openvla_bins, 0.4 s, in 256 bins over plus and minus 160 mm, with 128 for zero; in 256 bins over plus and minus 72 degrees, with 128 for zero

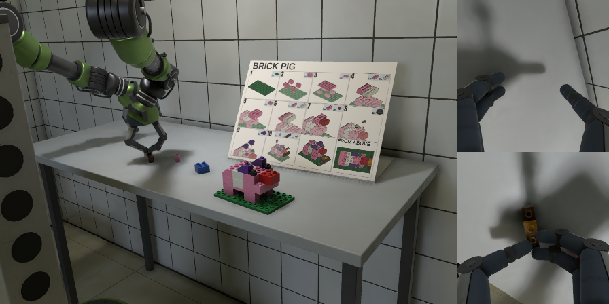R -234 1 1234, 10 95 30, 94 -19 29, 2, tips 0 -10 129, 12 13 132, -12 5 129. L -292 -116 1493, 36 69 64, 83 -54 12, 80, tips 0 49 145, 12 -47 146, -12 -48 147. Base. Camera 1138, -6 -95 -31

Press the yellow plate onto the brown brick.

129 135 130 127 128 128 0 128 128 128 128 128 128 128 128 128 128 128 128 128 128 128 163 128 128 128 128 128 128 128 128 128 128 128 128
